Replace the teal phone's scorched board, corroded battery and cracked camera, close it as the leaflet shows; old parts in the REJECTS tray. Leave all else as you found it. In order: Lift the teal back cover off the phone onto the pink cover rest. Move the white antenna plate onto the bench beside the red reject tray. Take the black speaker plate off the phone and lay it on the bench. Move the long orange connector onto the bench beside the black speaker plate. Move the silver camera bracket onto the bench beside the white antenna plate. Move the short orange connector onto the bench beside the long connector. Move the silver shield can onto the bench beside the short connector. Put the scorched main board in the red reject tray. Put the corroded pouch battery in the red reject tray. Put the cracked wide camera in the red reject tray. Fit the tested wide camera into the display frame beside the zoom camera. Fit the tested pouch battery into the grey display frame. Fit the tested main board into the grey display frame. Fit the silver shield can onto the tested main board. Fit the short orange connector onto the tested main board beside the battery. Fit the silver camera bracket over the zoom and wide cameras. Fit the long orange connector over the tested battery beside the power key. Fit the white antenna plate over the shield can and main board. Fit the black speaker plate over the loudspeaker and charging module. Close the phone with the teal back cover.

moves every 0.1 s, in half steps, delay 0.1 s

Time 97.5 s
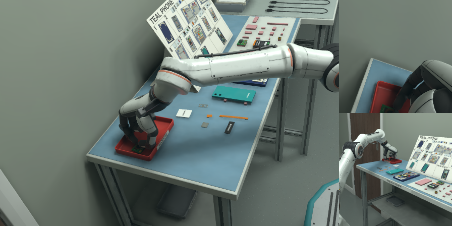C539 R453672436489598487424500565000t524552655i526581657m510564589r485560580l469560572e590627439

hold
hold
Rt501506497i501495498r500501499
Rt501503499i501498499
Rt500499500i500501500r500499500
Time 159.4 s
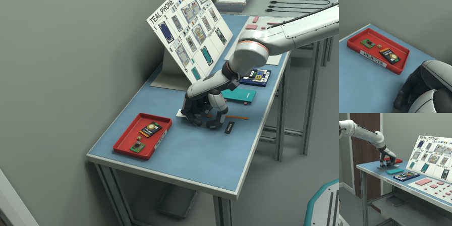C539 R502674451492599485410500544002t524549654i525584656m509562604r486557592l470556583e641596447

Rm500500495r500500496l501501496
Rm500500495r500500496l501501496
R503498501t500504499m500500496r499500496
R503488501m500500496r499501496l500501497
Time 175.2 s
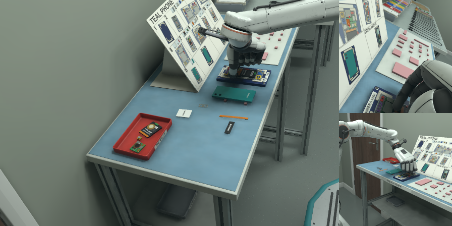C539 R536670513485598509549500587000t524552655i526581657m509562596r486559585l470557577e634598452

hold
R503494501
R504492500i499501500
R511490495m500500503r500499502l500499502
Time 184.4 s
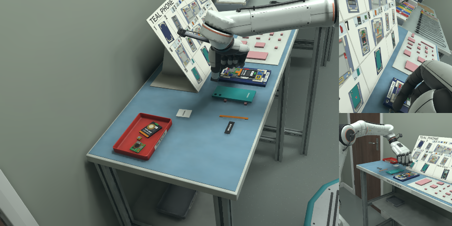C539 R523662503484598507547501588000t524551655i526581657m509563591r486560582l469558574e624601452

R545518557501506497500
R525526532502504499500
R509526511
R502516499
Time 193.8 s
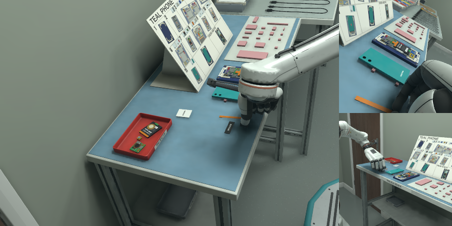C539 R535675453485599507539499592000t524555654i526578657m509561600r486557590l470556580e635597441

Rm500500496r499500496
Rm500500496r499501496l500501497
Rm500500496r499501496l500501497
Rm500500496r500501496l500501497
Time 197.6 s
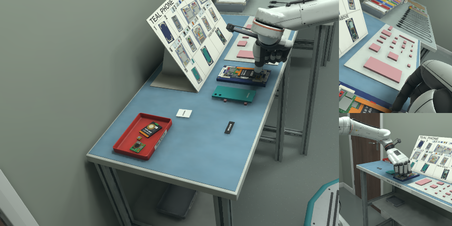C539 R556669510482598510550500587000t524554655i526578657m510563594r486559584l469558576e655594447

R502506499502502504500
hold
hold
hold
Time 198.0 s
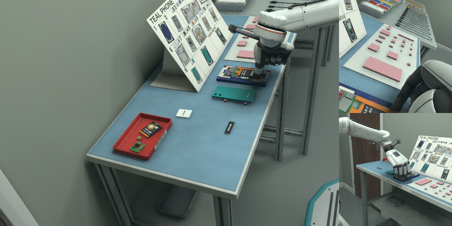C539 R556670510481597511551500586000t524555655i526578657m510563594r486559584l469558576e655594447

Rt500501499i500499499
Rt500499500i500499500
Ri500501500
Rt500498500i500502500
Rt500498500i499504500m500500502r500499502l500499502
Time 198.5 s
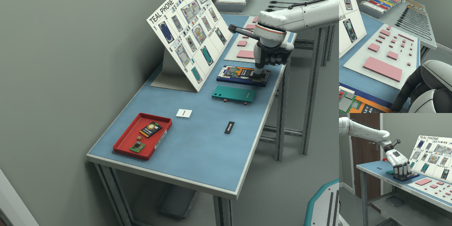C539 R556670510481597511551500586000t524554655i526578657m510563594r486559584l469558576e655594447

Rm500498505r500498506l501498504
Ri500502500m499499507r500499507l501497504
Rm499500507r500499506l501498504
R503496501m499501506l500500502
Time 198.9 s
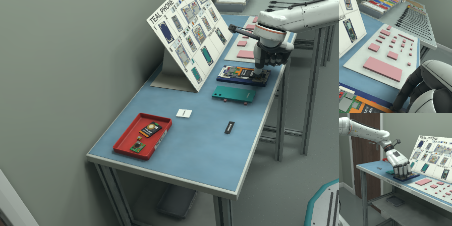C539 R556670510481597511551500586000t524552655i526582657m509561600r486557590l470555580e655594447

R503492501m500500503r500500503l501500502
Rm500500503l501500502
R500496500l501500502
Rr500500501l500501502
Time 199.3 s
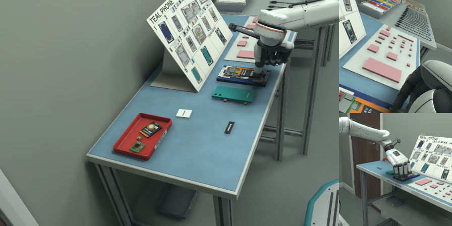C539 R556669510481597511551500586000t524552655i526582657m509562605r486557593l470555583e655594447

hold
hold
R500498500498500496500
R500498500496502495500
R500504500496502495500
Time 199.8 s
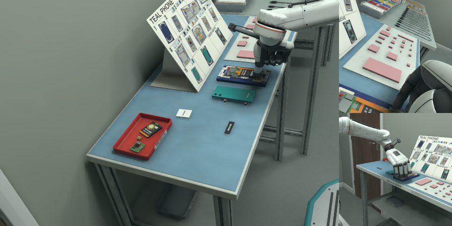C539 R556668510482598511551500586000t524552655i526582657m509562605r486557594l470555584e654594448

R499508498498500495500
hold
R500500500
hold
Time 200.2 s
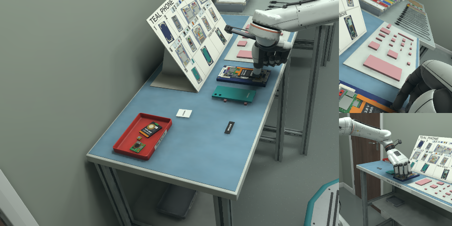C539 R556670509485598509552500586000t524552655i526582657m509562605r486557594l470555584e652594448

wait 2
Rt500502500i500497500
Rt500505500i500495500
Ri500495500
Rt500504500i500494500
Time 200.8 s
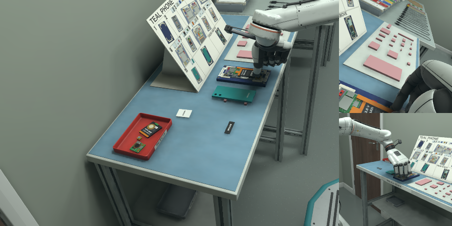C539 R556670509485598509551500586000t524556655i526579658m509562605r486557594l470555584e652594448

Rt500499500i500498499
Rt501502498i501496497m500500499r500500499l500500499
Rt501504497i501494495m500500495r500500496l501500496
Rt501506497
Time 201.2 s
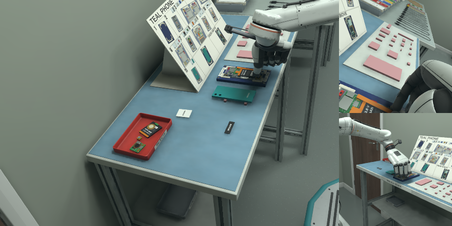C539 R556670509485598509552500586000t524555655i526578657m509562604r486557593l470555583e652594448

Rm500500495r500500496l501501496
Rm500500495r500500496l501501496
Ri501494497r500500496
Rm500500496r500501496l500501497
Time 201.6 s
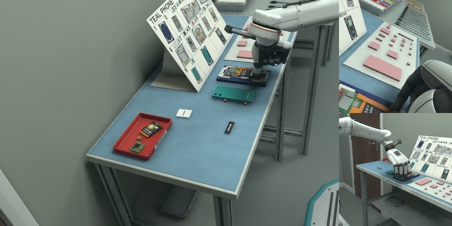C539 R556670509485598509552500586000t524555655i526578657m509562597r486557587l470557578e652594448

R503494501m500500496r499501496l500501497
R503488501500498500500
R501488502498494501500m500500496r499501496l500501497
R501492502498494501500
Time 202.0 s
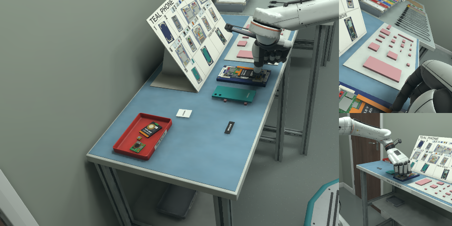C539 R556668509485598508550500587000t524555655i526578657m509562593r486558583l470558575e653594448

R503496501m500501497r500501497l500501498
Rm500502498r500502498l500501499
hold
hold
R503502501501498502500
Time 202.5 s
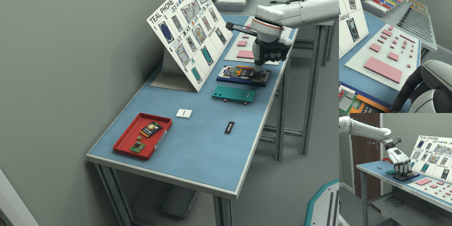C539 R556667509484598508549501587000t524555655i526578657m509564590r486560580l469559572e654594448

R503506501501496502500
R503508501501496502500
R501508502
hold
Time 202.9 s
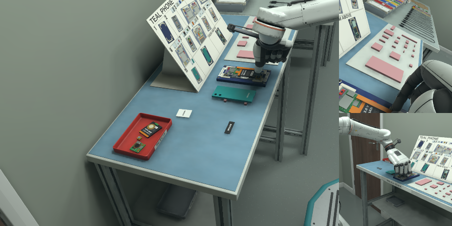C539 R556669510483598508547501588000t524555655i526578657m509564590r486560580l469559572e655594447

hold
hold
Rt500503499i500497499
Rt499500500i500499500
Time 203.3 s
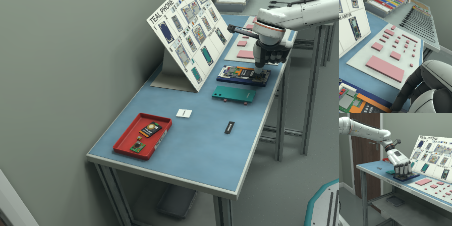C539 R556669510483598508547501588000t524555655i526578657m509564590r486560580l469559572e655594447

Rt500499500i500501500
Rt500498500i500502500
Rt501497500i500503500
Rt500498500m500501504r500497504l500500503
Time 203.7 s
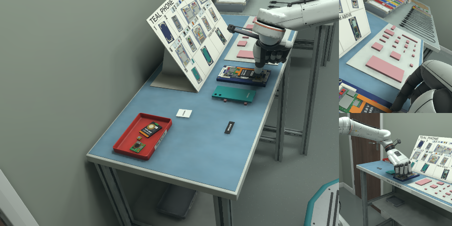C539 R556669510483598508547501588000t524553655i526580657m509564590r486560580l469559572e655594447

Rm500499508r500498509l500499505
Rm500499508r500499507l502496506
R503498501r500499504l501497507
R503494501m500500503r500500503l500500504
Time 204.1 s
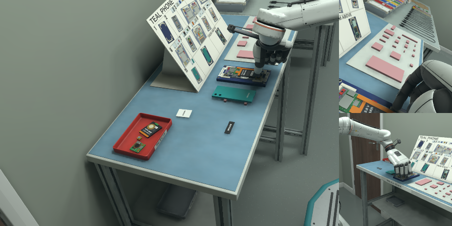C539 R556669510483598508547501588000t524552655i526581657m509563598r486558588l470556579e655594447

R502492499m499500503r500500503l500501504
Rm499500503r500500503l501500503
Rm500500503r500500503
Rm500500503r500500503
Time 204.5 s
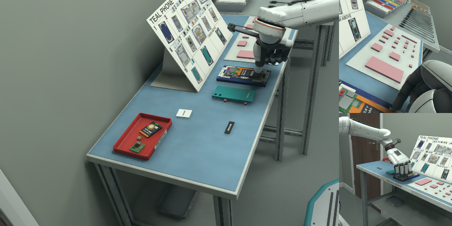C539 R556669510483598508547501588000t524552655i526581657m509563601r486557592l470556584e655594447

Rm500500503r500500502l500499501
R497498503t500505500i500494500m500499504
R490494507
R477492512500498500500t500505499i500494499
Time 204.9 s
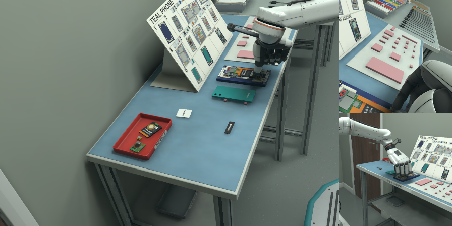C539 R555668510483598508547501588000t524555655i526578658m509561605r486557593l469555585e654594448

R462494517501498497500t500504500i500496499
R460502518t500501499i500497498m500501500
R471508513t501503498i501495497m500501497r500500497l501501497
R486508508i501495498m500499495r500500496l501501496
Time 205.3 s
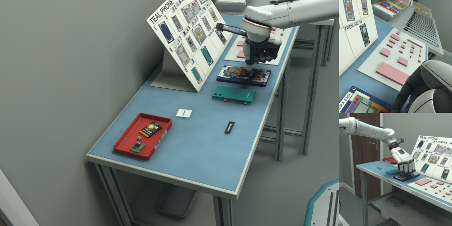C539 R547668514485599508546500589000t524557654i526575657m509562605r486557593l470555584e645595450

R497508503t500501499i500497499m500500495r500500496
R501508502i500498499m500500495r500500496l500501496
R503510501500498500500r500501496
R502514499t501504499i501496498m500501497
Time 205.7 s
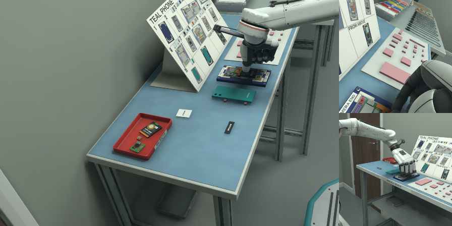C539 R547670514484598508545500589000t524557653i527574656m509562598r486557587l470557579e645595450

R502518499t501506499i501495498m500500496r500501497l500501497
R502520499m500500496r500501496l501501497
R502520499m500500496l501501497
Rm500500496r499501496l500501497
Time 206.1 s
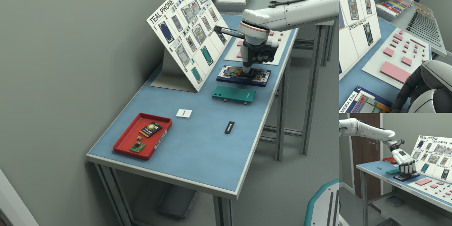C539 R547670514484598509545500589000t525557653i527574655m510562594r486559583l470558575e645595450

Rm500501496r499501497l500501497
hold
Rm500501498r500502498
R503512501t500503500i500497499m500501500r500501500
R503500501t500493502i499507501m500498504r500500504l501499502
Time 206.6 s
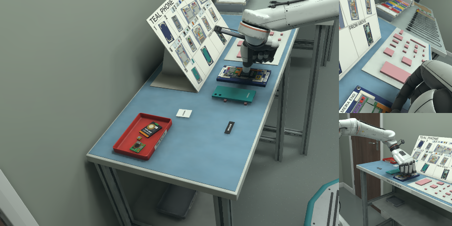C539 R547670514484598508545500589000t525557653i527574655m510563590r486560580l469559573e645595450

R499480498t499482501i497520501m499498510r500497511l501497508
R495452494500494500500t499478503i497524501m499499514r500498508l502496508
R486444484500486500500t499482502i498518500l501498508
R474466472500474500500m500501506r500500503l500499505
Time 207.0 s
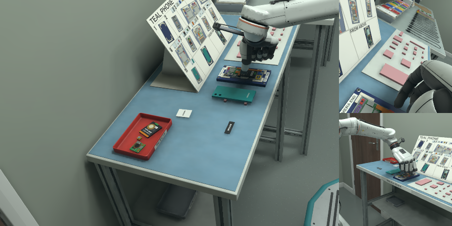C539 R546663513484598508542500591018t524539655i524595657m509562601r486558589l470555580e646595450

R461488462499466498500t500497499r500500503l500500503
R460498459499464498500m500500501r500500503l500500502
R460498459498464501500r500500503
R460500459498464501500
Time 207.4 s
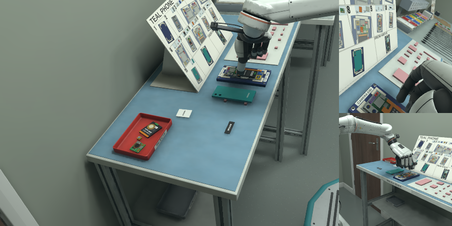C539 R537661505485599504519499598026t523534655i524599656m509562605r486558592l470555584e647595449

R461498461498464501500
R458498460498464501500
R458498460499464503500
R460500459499464503500
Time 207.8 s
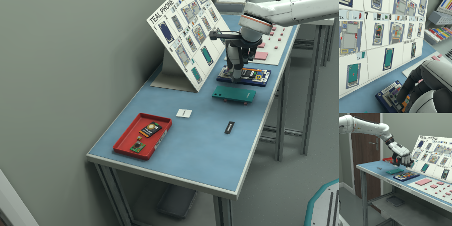C539 R528661496486599499492500600026t524534655i524599656m509562605r486557594l470555585e647595448

R460498459498462501500
R460498459498462501500
R460498459498464501500
R459498461498464501500
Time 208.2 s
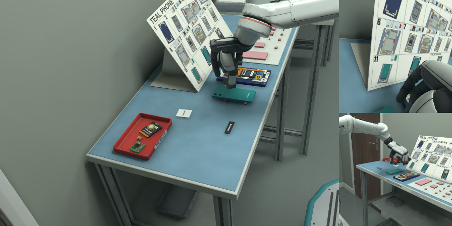C539 R519661486488599495465501594026t524534655i524599656m509562605r486557594l470555585e645595448

R459498461498464501500
R461500461499464503500
R460500459499464503500
R458498460496464502500
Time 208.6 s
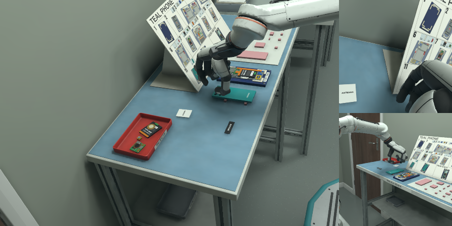C539 R510661477491599492441501581026t524534655i524599656m509562605r486557594l470555585e642596448

R458498460496464502500
R458498460498464501500
R459500466498464501500
R459498477496464502500
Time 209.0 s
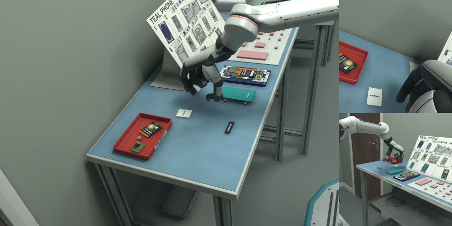C539 R500661468495599489421502562026t524534655i524599656m509562605r486557594l470555585e635597449

R461498496496464502500
R461498520498464501500
R465508531498468501500
R474528529496476502500
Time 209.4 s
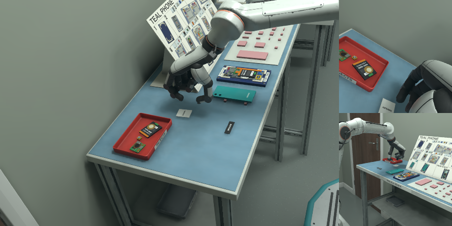C539 R492661469499599488408504538026t524534655i524599656m509562605r486557594l470555585e626601452

R483542521497486503500
R494538511
R502524504499500503500
R504510500
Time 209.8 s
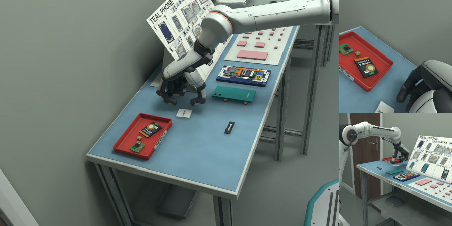C539 R488669472500599487404504529026t524534655i524599656m509562605r486557594l470555585e623602454

R503502501
hold
hold
R500500496500496500500
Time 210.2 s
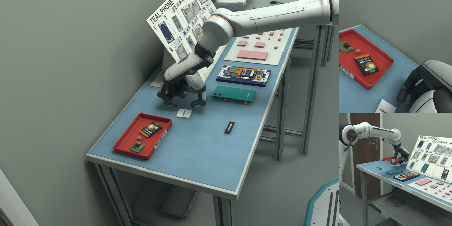C539 R488670472499599487404503529026t524534655i524599656m509562605r486557594l470555585e623602454

R500504489500492500500
R496510482500490500500
R495514478500488500500
R498516486500490500500
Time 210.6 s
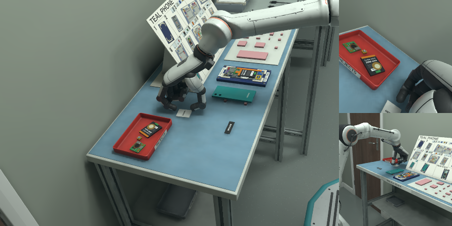C539 R487672468501599487403504522026t524534655i524599656m509562605r486557594l470555585e621603454

R501514493
R504508498
hold
hold
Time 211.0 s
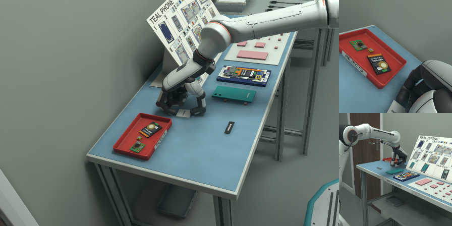C539 R487674467501599487402503520026t524534655i524599656m509562605r486557594l470555585e621603454

Rt501504500i500498501
R503498501t501506500i500496501
hold
Ri500495500
Rt500502499i501497499m500500499r500500499l500500499
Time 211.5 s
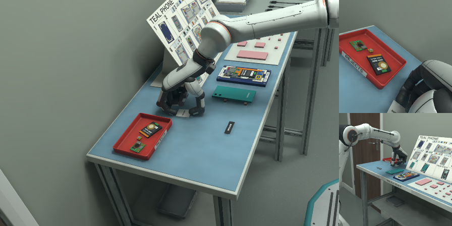C539 R487674467501599487402503520020t524538655i524597657m509562605r486557594l470555585e621603454

Rt500504498i501494498m500500495r500500496l501500496
Ri501496498
R502500499t500506498i500495498m500500495r500500496l501501496
R502498499i500494499m500500496r500500496l501501497
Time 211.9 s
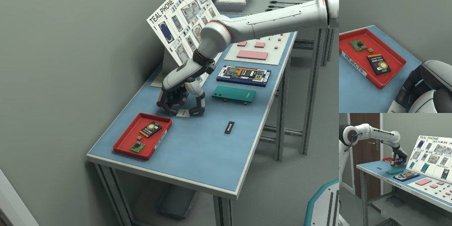C539 R487674467501599487402503520020t524538655i524595656m509562601r486557590l470555581e621603454

R503486501t501507498i501494499m500500496r500500496l500501497
R503470501m500500496r500501496l500501497
R509446500i501494498m500501496r499501497l500501497
R521434497t500504499i500497499l500501498
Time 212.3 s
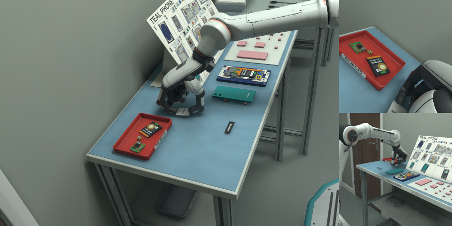C539 R487670467501599487402504520019t524538655i524595656m509562596r486558586l470557577e622602454

R553448492m500500499r499501499
R587472488500502500500
R602488494500504500500r500501499
R600496513499504498500
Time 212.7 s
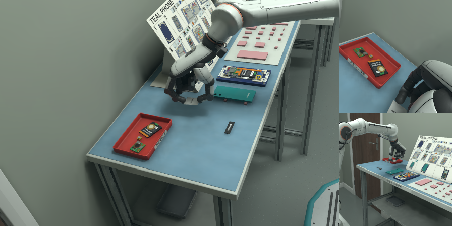C539 R500661465500599487402502522019t524538655i524595657m509563594r486558584l469558576e638596451

R581500549499504498500m500500501r500501500l501500501
R558500581m500500502r500500501
R548500597498502496500r500500502
R547500600498504496500m500500502l501499502
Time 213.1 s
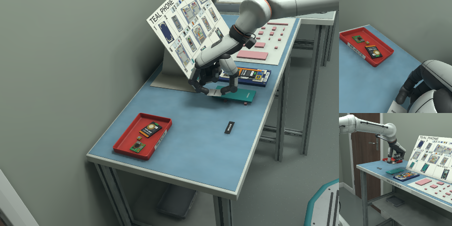C539 R516661478499599487403502524019t524538655i524595657m509563595r486559585l470558577e648595450

R546500598m500500502r500500502
R546500598501504497500
R546498598
R544500594502504499500
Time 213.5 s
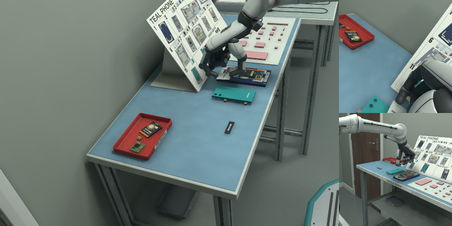C539 R526661499499599486404503527019t524538655i524595657m509563597r486559587l470557578e649595453

R538512581
R531522565
R517528534501502497500
R508528512
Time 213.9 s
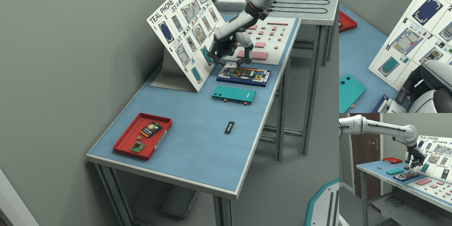C539 R533664515499599486404503528019t524538655i524595657m509563597r486559587l470557578e647595456

R500516500
hold
Rm500500499r500500499l500500499
R502498499m500500498r500500498l500501498
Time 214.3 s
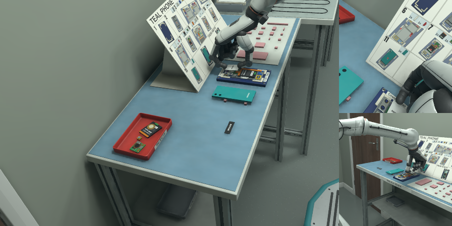C539 R533667516500599486404504529019t524538655i524595657m509563597r486559587l470557578e647595456

Rm500500497r500501497
R502500499501502502500
R502502499501504502500
R502506499500504500500
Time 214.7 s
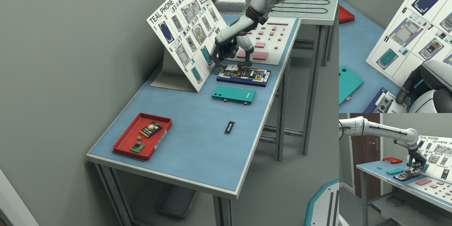C539 R533668516499599487405503530019t524538655i524595657m509563595r486559584l469558576e648595455

R502508499
R502504499500502500500
hold
hold
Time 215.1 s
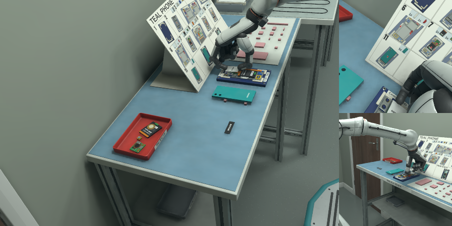C539 R533669516499599486405504532019t524538655i524595657m509563594r486559584l469558576e648595455

hold
Rt500502499i500498499
Rt500501500i500500501
Rt500499500i500501500
Rt500498500i500502500
Rt500497500i500503500
